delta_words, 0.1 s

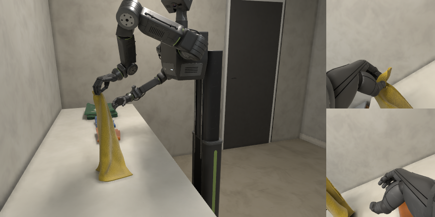R -294 327 1432, -1 34 -94, -100 -1 1, 44, tips 13 11 104, 18 68 106, 3 68 105, -10 68 102, -23 70 92. L -320 189 1102, -35 92 -18, 81 39 43, 0, tips 15 -40 101, 17 -53 106, 4 -50 105, -11 -45 103, -23 -46 91. Base. Camera 1372, 0 24 97, 100 2 0

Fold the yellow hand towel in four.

R right 2 down 4 away 2 tipnear 5 cw 6 close 1t500500500i500501500m500500500r500500500 L left 11 up 20 away 28 cw 1 tipleft 1t504472481i499525489m500511495r500501500l500500500
